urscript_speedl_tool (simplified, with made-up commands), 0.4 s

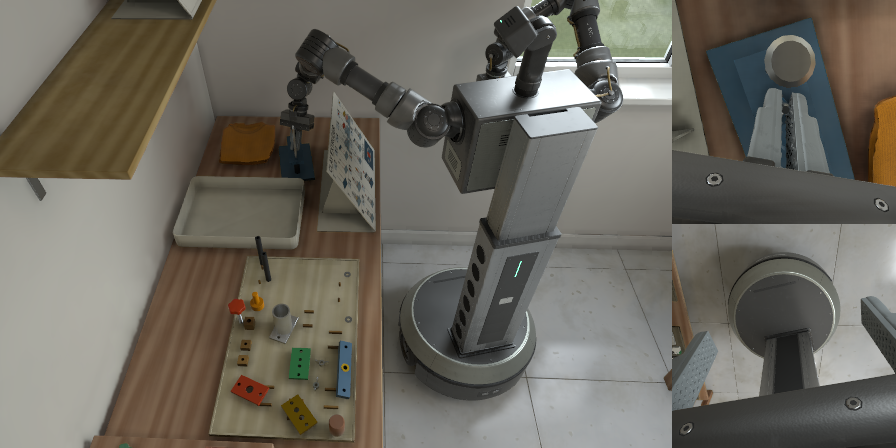R 520 1069 1563, 0 100 0, 98 0 20, 110. L -169 1154 1457, -13 93 -34, -93 1 38, 6. Base. Camera 2063, -2 73 68, 100 2 0

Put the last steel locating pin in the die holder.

right: speedl(in_tool([0.000, 0.000, 0.000, 0.00, 0.00, 0.00]), a=5)
right: rq_move(0)
left: speedl(in_tool([-0.005, 0.000, 0.011, 0.00, 0.00, 0.00]), a=5)
left: rq_move(244)
set_base([0.000, 0.000, 0.000])
